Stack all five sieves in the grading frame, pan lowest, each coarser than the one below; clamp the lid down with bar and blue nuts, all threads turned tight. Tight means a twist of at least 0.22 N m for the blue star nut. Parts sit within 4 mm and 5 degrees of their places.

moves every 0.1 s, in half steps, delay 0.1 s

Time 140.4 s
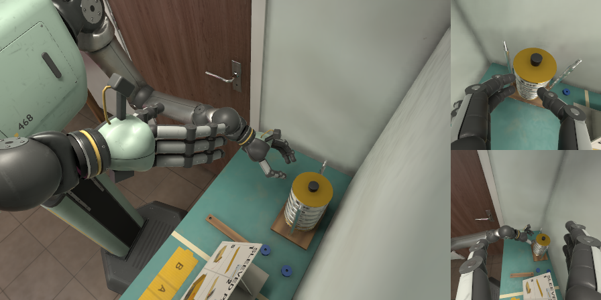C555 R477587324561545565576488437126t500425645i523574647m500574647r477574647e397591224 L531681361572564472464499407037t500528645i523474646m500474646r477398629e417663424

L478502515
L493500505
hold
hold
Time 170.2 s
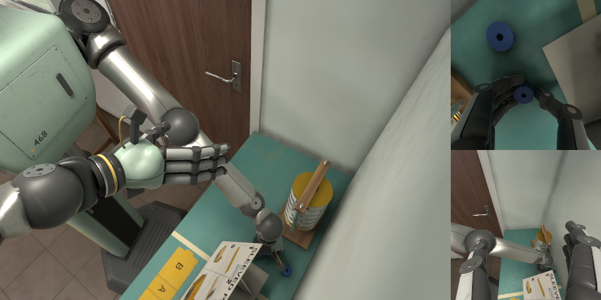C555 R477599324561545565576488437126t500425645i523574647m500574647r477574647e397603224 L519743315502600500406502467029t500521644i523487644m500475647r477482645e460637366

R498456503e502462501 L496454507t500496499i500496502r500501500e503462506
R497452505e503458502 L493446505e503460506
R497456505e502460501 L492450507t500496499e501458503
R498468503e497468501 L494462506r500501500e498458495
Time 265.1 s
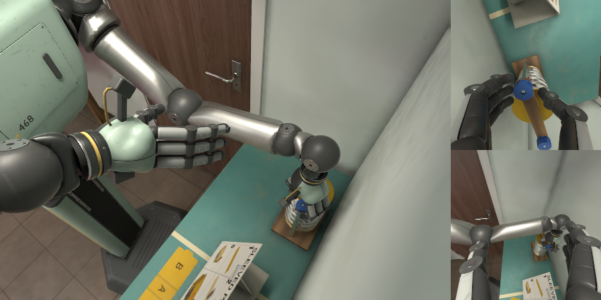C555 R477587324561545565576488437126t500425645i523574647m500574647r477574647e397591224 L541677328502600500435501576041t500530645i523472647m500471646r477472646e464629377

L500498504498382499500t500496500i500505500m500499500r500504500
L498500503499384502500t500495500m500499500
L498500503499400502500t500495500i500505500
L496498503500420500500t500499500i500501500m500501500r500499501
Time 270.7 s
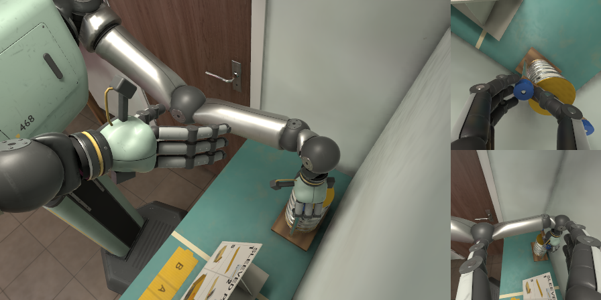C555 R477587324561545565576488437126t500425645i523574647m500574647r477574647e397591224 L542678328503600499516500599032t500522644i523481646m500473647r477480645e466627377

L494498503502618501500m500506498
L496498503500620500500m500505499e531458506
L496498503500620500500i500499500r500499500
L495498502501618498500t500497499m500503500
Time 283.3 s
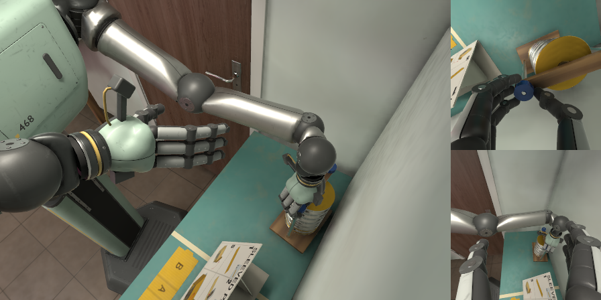C555 R477587324561545565576488437126t500425645i523574647m500574647r477574647e397591224 L540678328503600499596497529031t500522645i523483646m500473647r477483646e472618378

L494496503500540500500t500489496i500503499m500509498r500503499
Lt500481492i500508497m500513496r500509497
L497498501t500477490i500510497m500514496r500510497
L498500499500500500500t500477490i500508497m500515496r500511497
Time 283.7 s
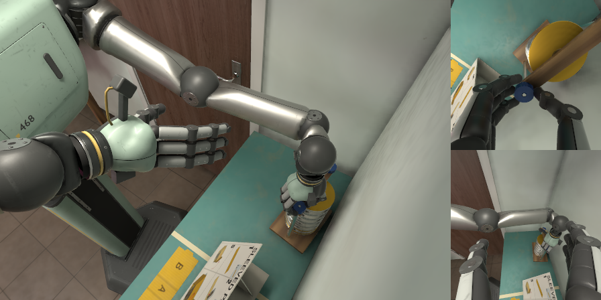C555 R477587324561545565576488437126t500425645i523574647m500574647r477574647e397591224 L540678328503600499600498505029t500521644i523487644m500475647r477483645e475614379

L497504501500506500500t500479491
L496508500500516500500t500481492i500501500
L496508500501532498500t500482493r500510497
L496508500501548498500t500483493i500499501m500515496
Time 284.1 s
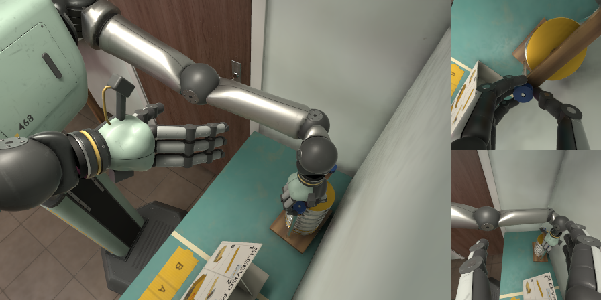C555 R477587324561545565576488437126t500425645i523574647m500574647r477574647e397591224 L541678328502600499600498495028t500520644i523492643m500474647r477483646e476613379

L494508499501554498500i500499500r500509497
L494508499501556498500t500484494i500499500m500514496
L492508498501556498500i500498500r500508497
L491508500503554499500m500515496r500507498
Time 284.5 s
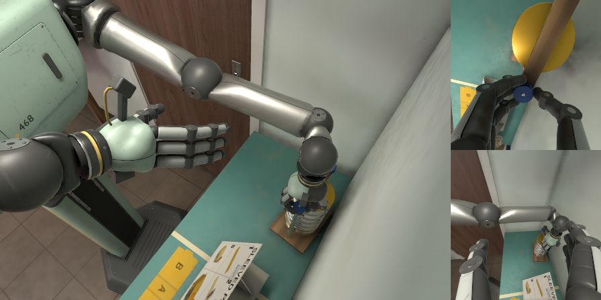C555 R477587324561545565576488437126t500425645i523574647m500574647r477574647e397591224 L541678327503600498590497457029t500520644i523491643m500473647r477484645e478609379

L494506503503534499500i500500501m500516496r500504499
L493506505500514500500t500483493i500501500m500517496
hold
hold
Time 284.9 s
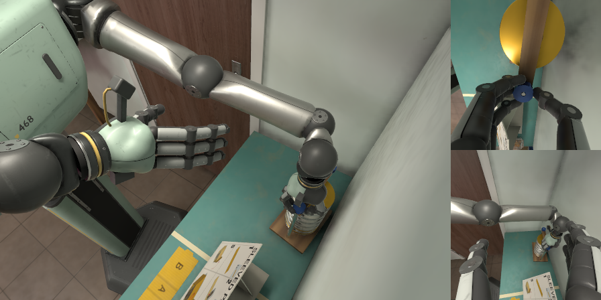C555 R477587324561545565576488437126t500425645i523574647m500574647r477574647e397591224 L541678327502600499580497440030t500520644i523491644m500473647r477487644e478606379

L494500503t500487495m500513497r500501500
L495496502t500496498m500505499
Lt500501500i500499500m500499500r500499500
hold
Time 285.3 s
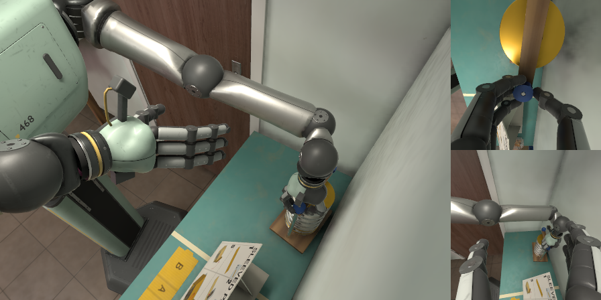C555 R477587324561545565576488437126t500425645i523574647m500574647r477574647e397591224 L541678327502600499580498440031t500521644i523491643m500472647r477487644e478606379

Lt500501500i500498500r500499500
Li500498500m500499500r500498500
Lt500502500i500495501m500497500r500496500
Lt500507500i500487502m500493500r500487501
Lt500511501i500480503r500482502
Lt500508501i500483502m500496500
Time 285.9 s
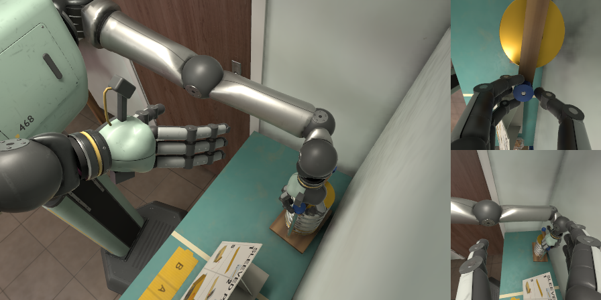C555 R477587324561545565576488437126t500425645i523574647m500574647r477574647e397591224 L540678327502600499580497440038t500524644i523486644m500468647r477483644e478606379

Lt500504501i500491502m500500499r500493502
Lt500501500i500497501m500502500r500499501
Lm500503500
Lm500503500
Lm500503500
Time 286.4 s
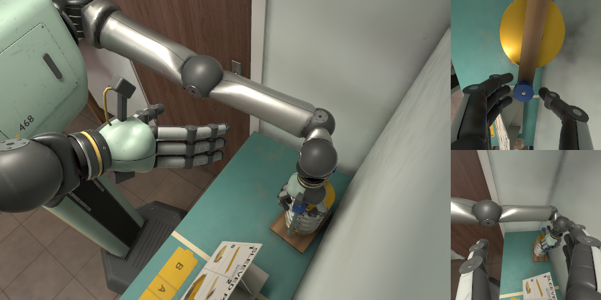C555 R477587324561545565576488437126t500425645i523574647m500574647r477574647e397591224 L541678327503600499580497440047t500531645i523470647m500467647r477470647e478606379

Lm500503500
Le497506501
Le491522500
Le482540499
Le477548496
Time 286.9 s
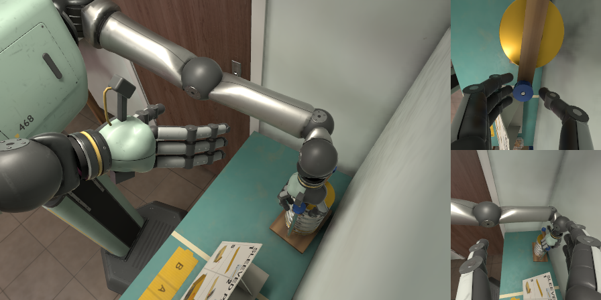C555 R477587324561545565576488437126t500425645i523574647m500574647r477574647e397591224 L541678327503600499580497440044t500531645i523470647m500470647r477470647e477609379

Le473546494
Le473542494
Le475536495
L498500503e478530494
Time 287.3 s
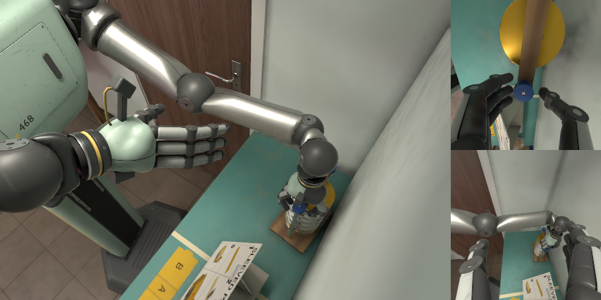C555 R477587324561545565576488437126t500425645i523574647m500574647r477574647e397591224 L540678327502600499580498440044t500531645i523470647m500470647r477470647e471619378

Le481524496
Le485520498
Le487518499
Le489514499
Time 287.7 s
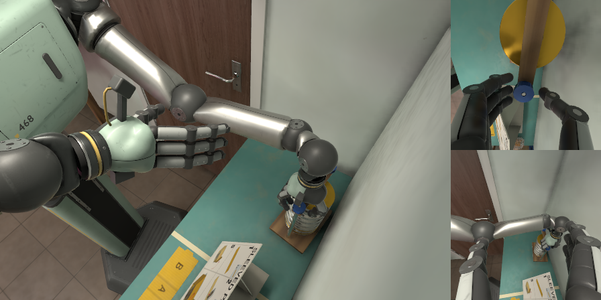C555 R477587324561545565576488437126t500425645i523574647m500574647r477574647e397591224 L540678327502600499580498440044t500531645i523470647m500470647r477470647e466626377

hold
L498496503e494504499
L497478505e497500496
L493456505e503492495
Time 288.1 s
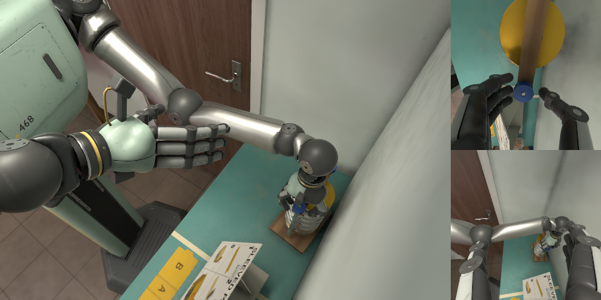C555 R477587324561545565576488437126t500425645i523574647m500574647r477574647e397591224 L540678327502600499580497440044t500531645i523470647m500470647r477470647e464629376

L482454513494500490500e480524503
L466470524487500479500e447564514
L453484535483500472500e426578518
L447484541481498469500
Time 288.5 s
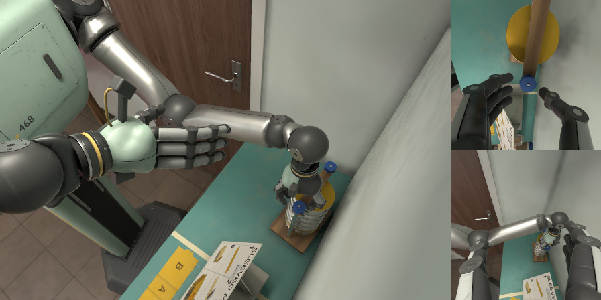C555 R477587324561545565576488437126t500425645i523574647m500574647r477574647e397591224 L537670329510599494579488440044t500531645i523470647m500470647r477470647e457637377

L439488548478498465500
L451494539483500472500
L475498520
hold
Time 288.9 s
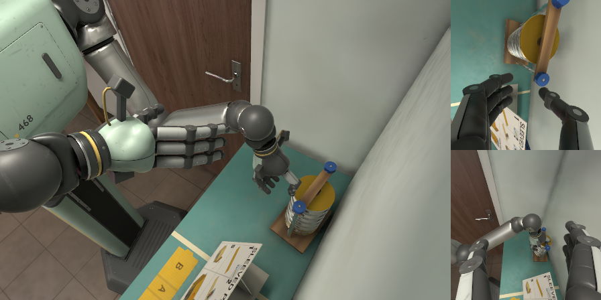C555 R476587324561545565576488437126t500425645i523574647m500574647r477574647e397591224 L525667337533592480573462444044t500531645i523470647m500470647r477470647e437653383

hold
hold
hold
hold
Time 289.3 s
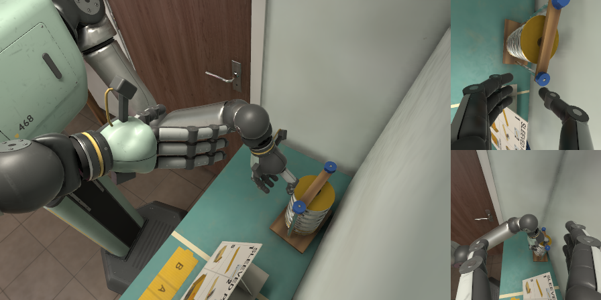C555 R477587324561545565576488437126t500425645i523574647m500574647r477574647e397591224 L526668337533592480573462444044t500531645i523470647m500470647r477470647e436653384

hold
hold
hold
L499498502
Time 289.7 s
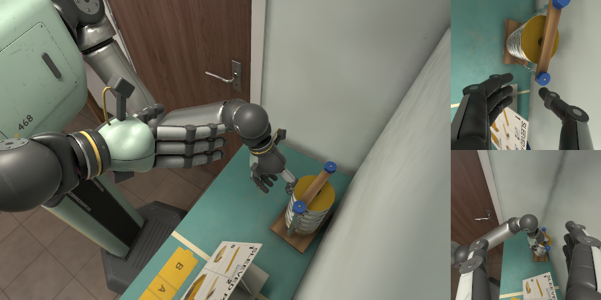C555 R477587324561545565576488437126t500425645i523574647m500574647r477574647e397591224 L525667337533592480573461444044t500531645i523470647m500470647r477470647e436653384

hold
hold
hold
hold
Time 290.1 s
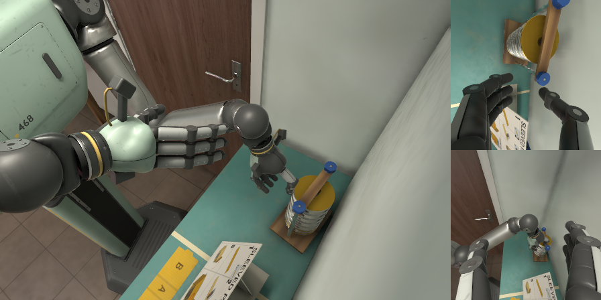C555 R477587324561545565576488437126t500425645i523574647m500574647r477574647e397591224 L525667337533592480573461444044t500531645i523470647m500470647r477470647e436653383

hold
hold
hold
hold
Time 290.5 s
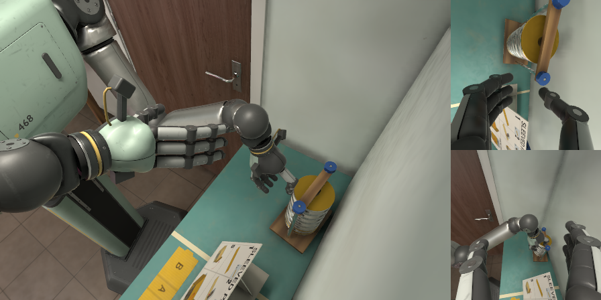C555 R477587324561545565576488437126t500425645i523574647m500574647r477574647e397591224 L525667337533592480573461444044t500531645i523470647m500470647r477470647e436653383

done
